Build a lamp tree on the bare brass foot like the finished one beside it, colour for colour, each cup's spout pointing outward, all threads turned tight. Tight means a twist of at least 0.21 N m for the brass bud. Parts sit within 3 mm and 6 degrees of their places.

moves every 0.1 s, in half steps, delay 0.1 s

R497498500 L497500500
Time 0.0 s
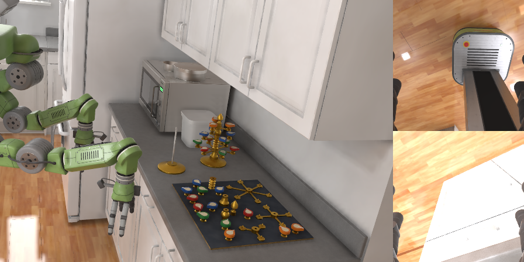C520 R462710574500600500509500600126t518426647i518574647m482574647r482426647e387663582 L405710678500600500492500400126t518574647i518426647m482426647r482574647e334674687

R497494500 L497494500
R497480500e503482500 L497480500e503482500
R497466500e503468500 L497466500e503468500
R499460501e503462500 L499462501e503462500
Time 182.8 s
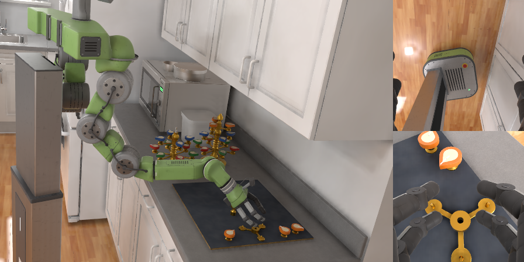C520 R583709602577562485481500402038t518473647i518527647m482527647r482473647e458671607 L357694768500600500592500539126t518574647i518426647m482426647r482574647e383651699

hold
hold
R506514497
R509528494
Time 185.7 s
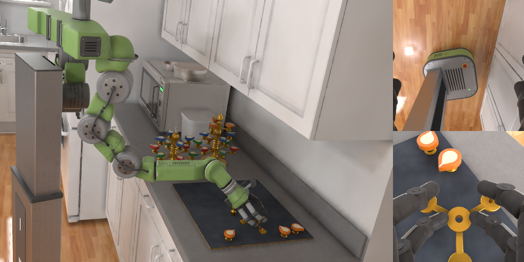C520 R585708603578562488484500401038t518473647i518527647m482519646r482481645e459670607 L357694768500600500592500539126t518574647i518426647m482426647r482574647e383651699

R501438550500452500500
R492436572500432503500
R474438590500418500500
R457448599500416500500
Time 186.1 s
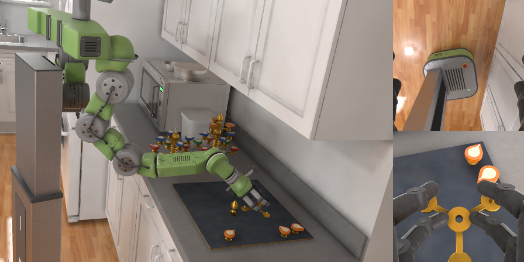C520 R583696618575562521527500404038t518473647i518527647m482519645r482481645e459667606 L357694768500600500592500539126t518574647i518426647m482426647r482574647e383651699

R442452601500424500500
R437454601501432501500
R432458600501438501500
R430458597501440501500
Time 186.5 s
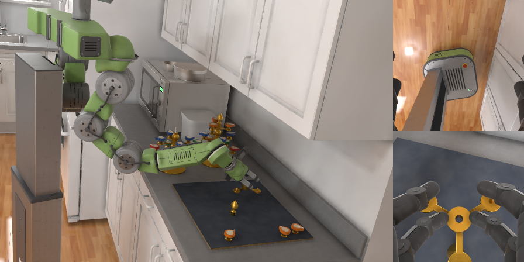C520 R570687640556562554570500428038t518473647i518527647m482519645r482481645e460664606 L357694768500600500592500539126t518574647i518426647m482426647r482574647e383651699

R427458597501444501500
R425460595501446501500
R421462594499448501500
R420464592499452501500
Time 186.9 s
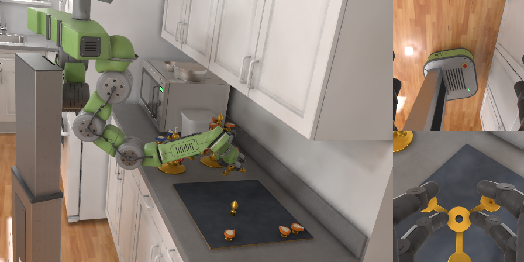C520 R555678660532563571591499460038t518473647i518527647m482519645r482481645e461661608 L357694768500600500592500539126t518574647i518426647m482426647r482574647e383651699

R418464591500454503500
R416464591500454503500e511488517
R416462591501456501500e513490521
R414464590500458500500
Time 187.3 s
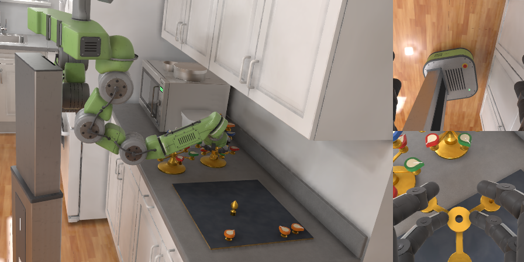C520 R537671680508563577600499490038t518473647i518527647m482519645r482481645e463659612 L357695768500600500592500539126t518574647i518426647m482426647r482574647e383652699

R413464588499460501500
R413466588499460501500
R413466588500460503500
R413466588500460503500
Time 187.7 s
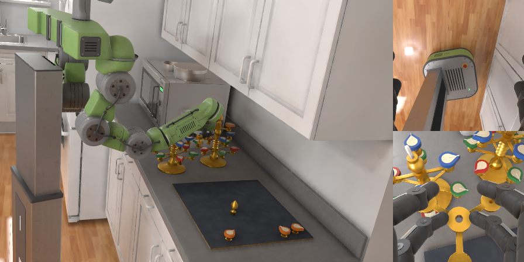C520 R519664698486564576598499518038t518473647i518527647m482519645r482481645e465654618 L357695768500600500592500539126t518574647i518426647m482426647r482574647e383652699

R416470585500462500500
R423480578500466500500
R439496560500474500500
R457508539499482501500
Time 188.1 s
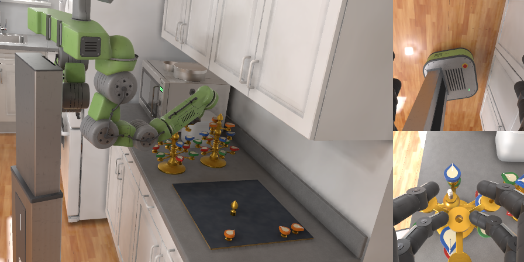C520 R503661715469564570591499541038t518473647i518527647m482519645r482481645e468651626 L357695769500600500592500539126t518574647i518426647m482426647r482574647e383652699

R477508517
hold
R499500496
hold
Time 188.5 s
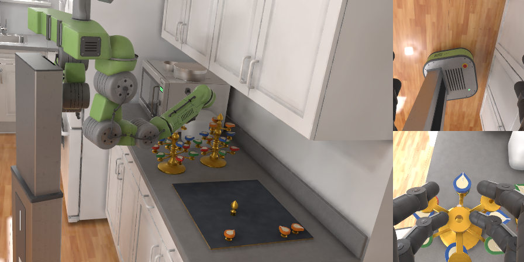C520 R500662717466564569589500545038t518473647i518527647m482519645r482481645e468651627 L357695768500600500592500539126t518574647i518426647m482426647r482574647e383652699

hold
hold
R501498499
hold
R501498496
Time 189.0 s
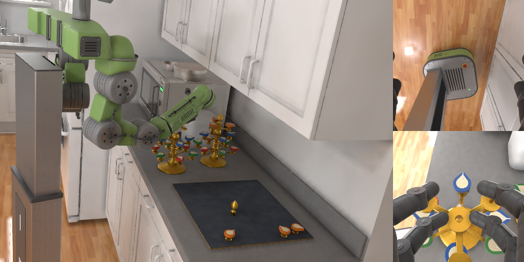C520 R501662717466564569590500545038t518473647i518527647m482519645r482481645e468650627 L357695769500600500592500539126t518574647i518426647m482426647r482574647e383652699

hold
hold
hold
R490504510500498497500
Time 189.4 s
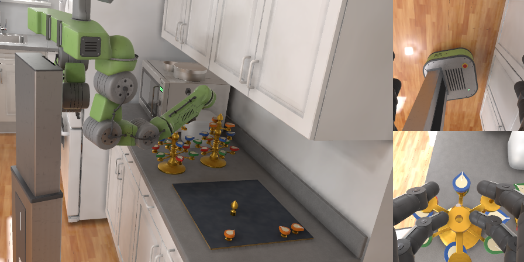C520 R501662717466564569590500545038t518473647i518527647m482519645r482481645e468650627 L357695768500600500592500539126t518574647i518426647m482426647r482574647e383652699

R483510522500498494500
R481516527500498494500
R484520524500500494500
R490524513
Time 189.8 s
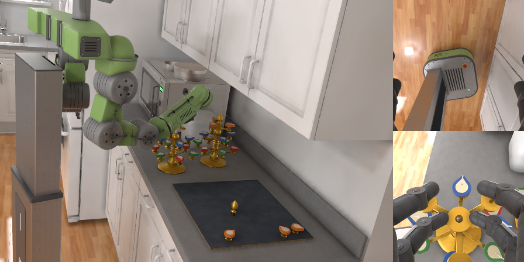C520 R498665722467565568589498546038t518473647i518527647m482519645r482481645e467652629 L357695768500600500592500539126t518574647i518426647m482426647r482574647e383652699

R496522501
hold
R500502494
hold
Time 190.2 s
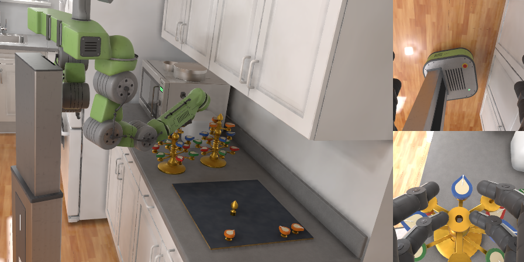C520 R497669723468566568589497545038t518473647i518527647m482519645r482481645e466654629 L357695768500600500592500539126t518574647i518426647m482426647r482574647e383652699

hold
R499508499
R499518499
R499522496
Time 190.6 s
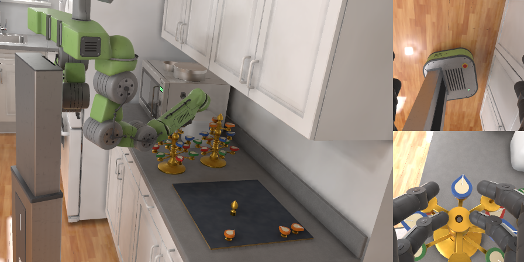C520 R497670723468566568589497545038t518473647i518527647m482519645r482481645e466654629 L357695769500600500592500539126t518574647i518426647m482426647r482574647e383652699

R499516496
R500508497
hold
hold
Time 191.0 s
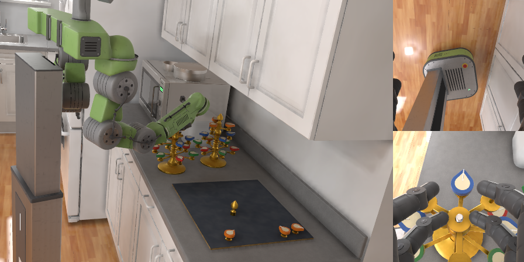C520 R497673723468566568589497545038t518473647i518527647m482519645r482481645e466655628 L357695768500600500592500539126t518574647i518426647m482426647r482574647e383652699

hold
Rm500511500r500489500
Rm500510499r500490499
Rm500510499r500490499
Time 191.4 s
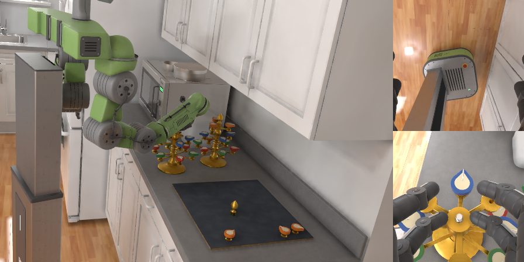C520 R497673723468566568589497545038t518473647i518527647m482522645r482478645e466655628 L357695769500600500592500539126t518574647i518426647m482426647r482574647e383652699

Rm500507500r500493500
Rm500502501r500498501
Rm500499502r500501502
hold
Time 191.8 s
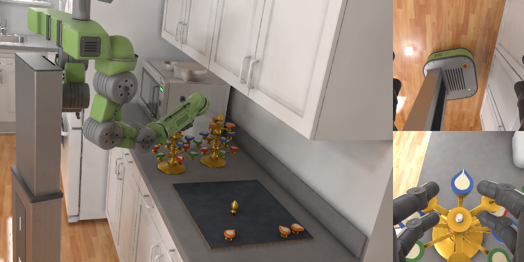C520 R497673723468566568589497545038t518473647i518527647m482530646r482470645e466655628 L357695768500600500592500539126t518574647i518426647m482426647r482574647e383652699

Rm500498501
hold
hold
R499474496t500496500i500504500m500503500r500497500
R499450493e506486506
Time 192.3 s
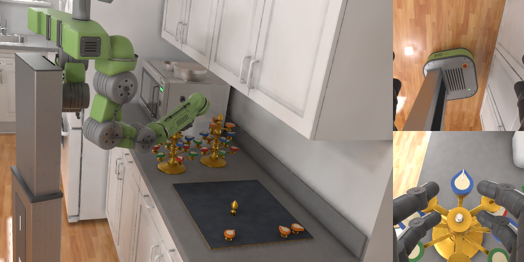C520 R497672723468566568589497545039t518472647i518528647m482528647r482472646e466655628 L357695768500600500592500539126t518574647i518426647m482426647r482574647e383652699

R503446475500498500500e508486500
R510462451499496499500
R518486418497496500500
R527510396494496500500
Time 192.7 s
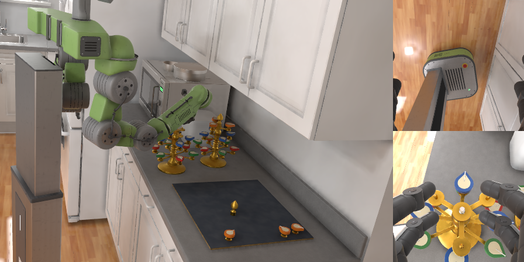C520 R499664714467567567588496547046t518469647i518531647m482531647r482469646e466652626 L357695769500600500592500539126t518574647i518426647m482426647r482574647e383651699

R544526390490504496500
R562532397483512491500
R576538406476520490500
R580542410472522491500
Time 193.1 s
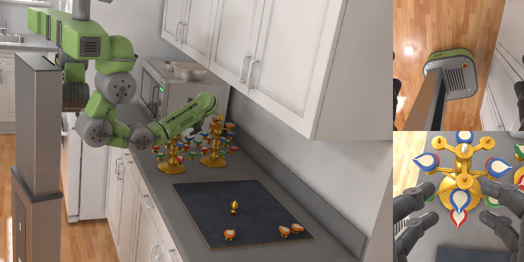C520 R509669695473573563591497542046t518469647i518531647m482531647r482469646e465652619 L357694768500600500592500539126t518574647i518426647m482426647r482574647e383651699

R576542409472520491500
R570542400475516491500e511502486
R561540393476516493500e506506480
R552538385476520493500e500506477
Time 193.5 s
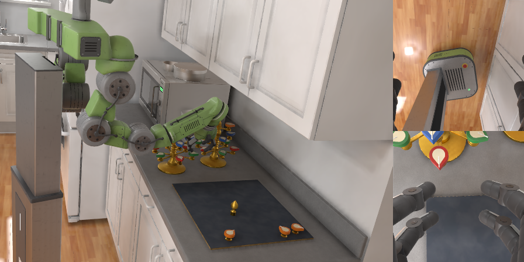C520 R526679673487585550596498529046t518469647i518531647m482531647r482469646e467652615 L357695769500600500592500539126t518574647i518426647m482426647r482574647e383652699

R547536382479524496500e495510477
R541538382483528497500
R542538383484530498500
R544538384482532498500
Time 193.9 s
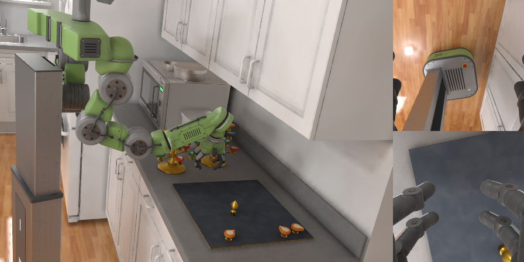C520 R536687649497591541599499511046t518469647i518531647m482531647r482469646e466654610 L357694768500600500592500539126t518574647i518426647m482426647r482574647e383652699

R545540386480532500500
R544542384479532501500
R544542384477532503500
R542542386475530503500
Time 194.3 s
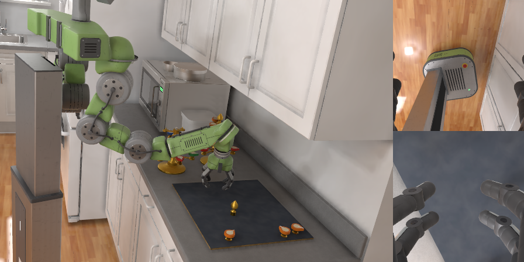C520 R544694628503595530600500491046t518469647i518531647m482531647r482469646e468655608 L357695768500600500592500539126t518574647i518426647m482426647r482574647e383652699

R541544384473530504500
R539546386474532505500
R538544390474530505500
R534542400476526507500
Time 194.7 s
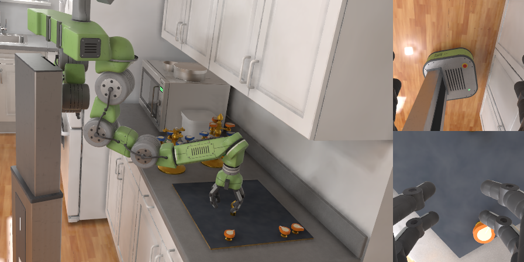C520 R553703604503599512595501470046t518469647i518531647m482531647r482469646e475657604 L357694768500600500592500539126t518574647i518426647m482426647r482574647e383652699

R526534421480522505500
R519526445487516504500
R509514469493508501500
hold
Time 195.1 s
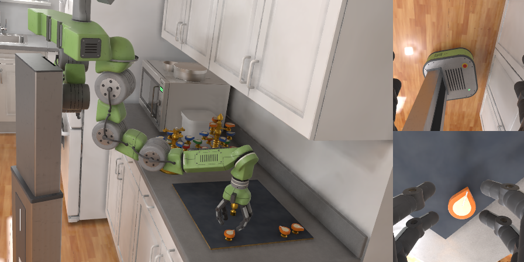C520 R558710589499600501590501457046t518469647i518531647m482531647r482469646e483657600 L357694768500600500592500539126t518574647i518426647m482426647r482574647e383652699

hold
R496498501499500499500
hold
R500500500
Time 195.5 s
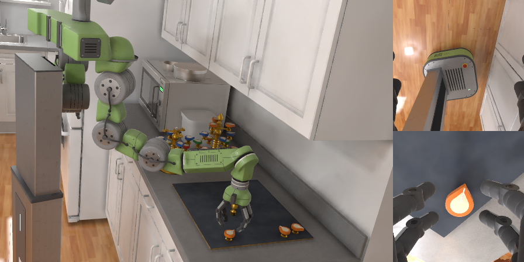C520 R558710589500600500590500457046t518469647i518531647m482531647r482469646e483658601 L357694768500600500592500539126t518574647i518426647m482426647r482574647e383652699

hold
R499502499
R500514500
R501526501
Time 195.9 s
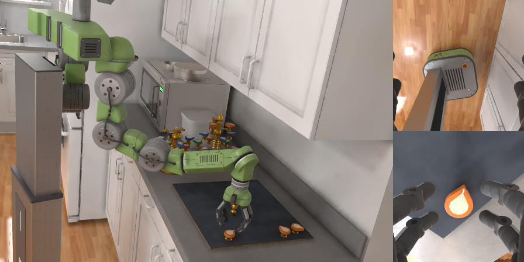C520 R558712589500600500590500457046t518469647i518531647m482531647r482469646e483658601 L357694768500600500592500539126t518574647i518426647m482426647r482574647e383652699

R500532500
R499528499
R499518499
hold
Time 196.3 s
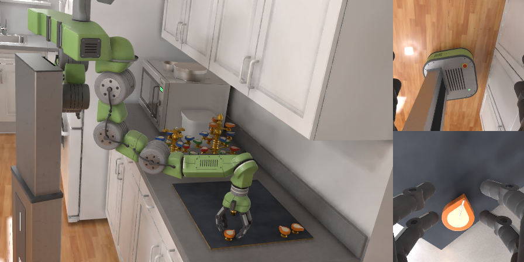C520 R559717589500600500590500457046t518469647i518531647m482531647r482469646e483660601 L357694768500600500592500539126t518574647i518426647m482426647r482574647e383652699

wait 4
R497498500
hold
R497498500
R497498500
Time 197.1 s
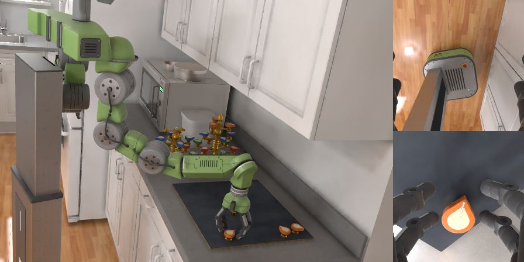C520 R559717589500600500590500457046t518469647i518531647m482531647r482469646e483660601 L357694768500600500592500539126t518574647i518426647m482426647r482574647e383652699

hold
Rm500492500r500510500
Rm500488500r500513499
Rm500482495r500518495
Rm500482494r500517494
Rm500483495r500517494
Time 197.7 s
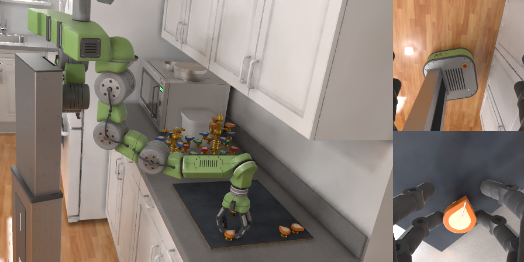C520 R559717589500600500590500457046t518469647i518531647m482525647r482476646e482660601 L357694768500600500592500539126t518574647i518426647m482426647r482574647e383652699

Rr500517494
Rm500483495
hold
hold
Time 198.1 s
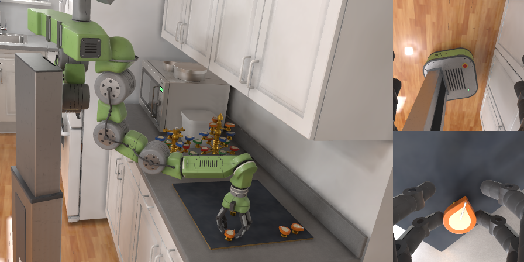C520 R559717589500600500590500457046t518469647i518531647m482525647r482477645e482660601 L357694768500600500592500539126t518574647i518426647m482426647r482574647e383652699

hold
R494474506500492500500
R490450515500480500500
R478440544500450500500
R465444570501422501500
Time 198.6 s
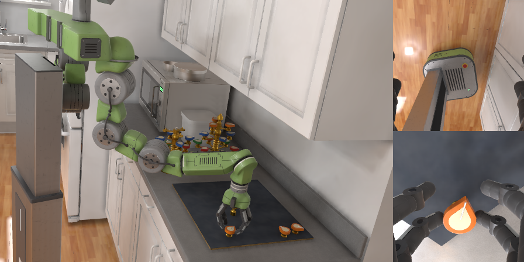C520 R558711592500600500594500466046t518469647i518531647m482525647r482477645e481658602 L357694768500600500592500539126t518574647i518426647m482426647r482574647e383652699

R458450589501402501500
R455458594501396501500
R454468596500392503500
R455474594500392503500
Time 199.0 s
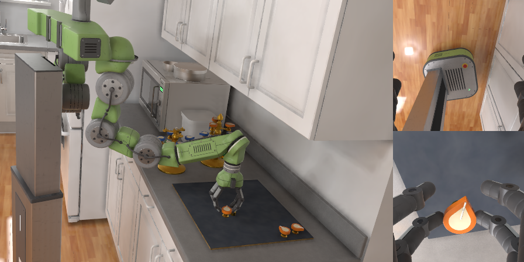C520 R549701610500600500594500534046t518469647i518531647m482525647r482477645e474657608 L357694768500600500592500539126t518574647i518426647m482426647r482574647e383652699

R457478596501392501500e473488524
R457478596501392501500e471478522 Le500498500
R455478594501392501500
R455480594501392501500
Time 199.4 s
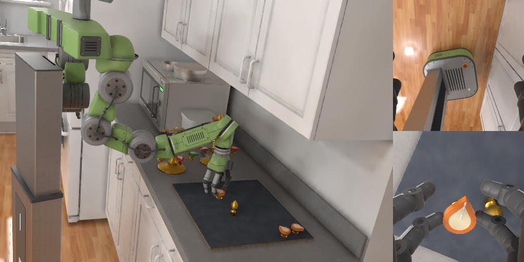C520 R541696630500600499543500590046t518469647i518531647m482525647r482477645e468655613 L357694768500600500592500539126t518574647i518426647m482426647r482574647e383652699

R455478594500392500500
R455476594499394501500
R455476594500394503500
R457474596501394501500
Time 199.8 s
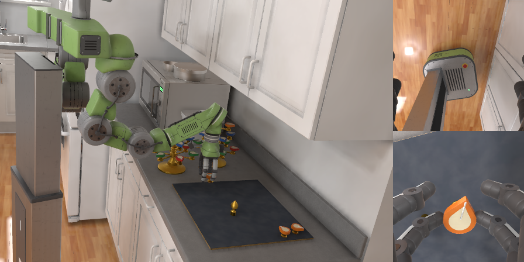C520 R531692650500600499467501594046t518469647i518531647m482525647r482477645e466654619 L357695768500600500592500539126t518574647i518426647m482426647r482574647e383652699

R455470597501394501500
R454466599501394501500
R452460603501396501500
R452454606501398501500
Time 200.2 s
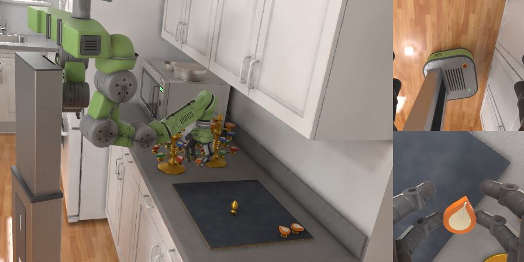C520 R524687668500600499415501553046t518469647i518531647m482525647r482477645e467651625 L357695768500600500592500539126t518574647i518426647m482426647r482574647e383652699

R454446604501406501500
R457438599501414501500
R459434593503422500500
R462438584503428500500
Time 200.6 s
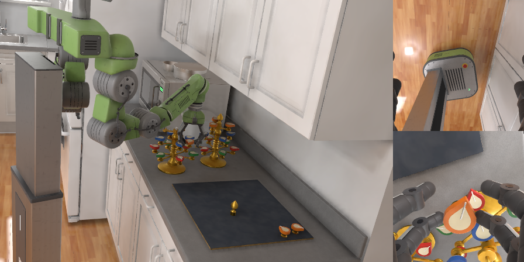C520 R513674693500600499402500479046t518469647i518531647m482525647r482477645e468638639 L357695769500600500592500539126t518574647i518426647m482426647r482574647e383652699

R468456568503430500500
R474476548501434501500
R486492522501456501500
R496496504
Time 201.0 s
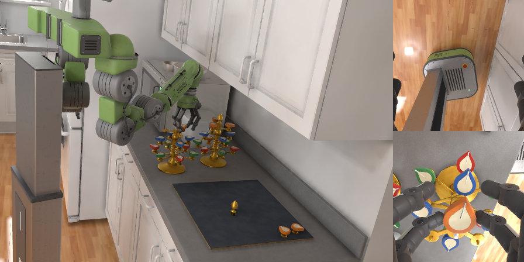C520 R507667707500600499423499436046t518469647i518531647m482525647r482477645e469631646 L357695769500600500592500539126t518574647i518426647m482426647r482574647e383652699

R499498496501498499500
hold
hold
R500500497
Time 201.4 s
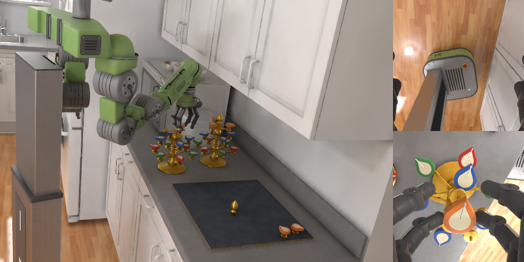C520 R507667707500600499425500433046t518469647i518531647m482525647r482477645e469632646 L357695768500600500592500539126t518574647i518426647m482426647r482574647e383652699

hold
R503502497500500503500
R507510496499500504500
R509518494499500504500
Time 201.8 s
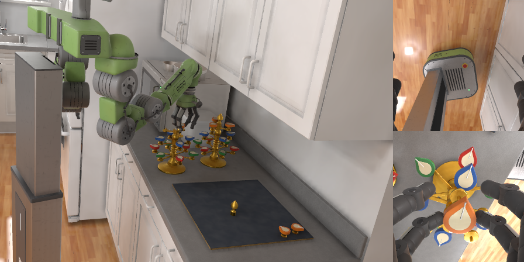C520 R507667707499600499425499433046t518469647i518531647m482525647r482477645e469632647 L357695769500600500592500539126t518574647i518426647m482426647r482574647e383652699

R504522496
R501520496
R499516496
R499510496
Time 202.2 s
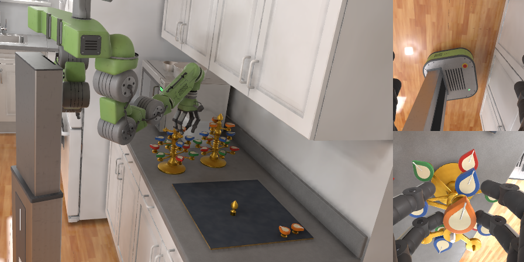C520 R508671707498600499425497433046t518469647i518531647m482525647r482477645e470634647 L357695769500600500592500539126t518574647i518426647m482426647r482574647e383652699

R499508496
hold
hold
R500494497
